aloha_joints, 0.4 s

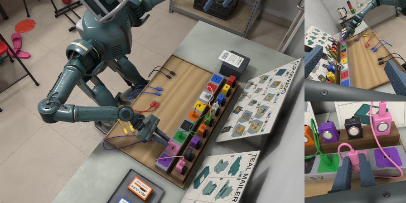R joints 116 74 -116 111 -131 37 55, 587 -349 84, 89 8 -46, 10 -100 1, 15. L joints 110 58 -86 61 -11 96 -105, 477 287 305, -7 -98 -19, -77 18 -61, 110. Torso joints 205. Base. Camera 774 -768 1081, -29 47 -84, 85 52 0
[1.925, 1.020, -1.496, 1.061, -0.187, 1.679, -1.835, 1.00, 2.018, 1.290, -2.024, 1.934, -2.293, 0.647, 0.955, 0.13, 0.205, 0.000, 0.000, 0.000]

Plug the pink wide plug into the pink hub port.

[1.926, 1.020, -1.496, 1.061, -0.187, 1.679, -1.835, 1.00, 1.956, 1.224, -2.019, 1.923, -2.599, 0.710, 1.288, 0.00, 0.204, 0.000, 0.000, 0.000]
